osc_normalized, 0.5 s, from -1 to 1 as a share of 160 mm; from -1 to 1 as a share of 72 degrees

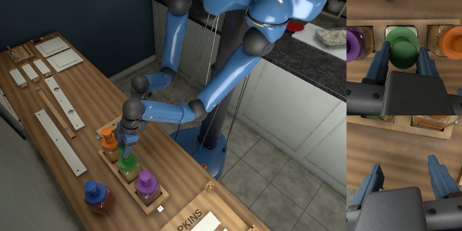R 519 -35 1073, 32 12 -94, 33 -94 0, 70. L 651 65 1130, 34 -6 -94, -19 -98 0, 42. Base. Camera 808 523 1913, -43 -45 -78, -73 68 1

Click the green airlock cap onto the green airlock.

[0.000, 0.000, 0.000, 0.000, 0.000, 0.000, -0.49, 0.000, 0.003, -0.084, 0.000, 0.000, 0.000, 0.37, 0.000, 0.000, 0.000]
